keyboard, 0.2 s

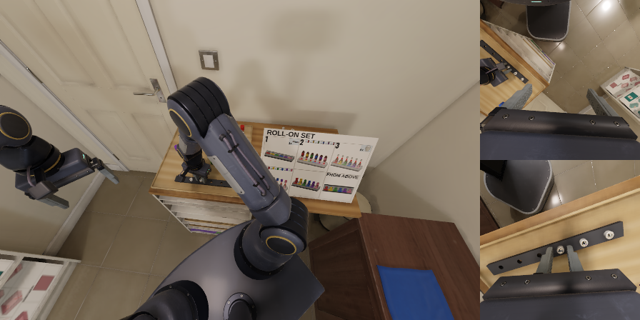R -180 708 386, 0 100 0, -93 0 36, 27. L -390 416 191, 0 100 0, -82 0 -58, 110. Base. Head -35 55. Camera 740, 0 82 57, 100 0 0

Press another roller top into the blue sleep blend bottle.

R> f2
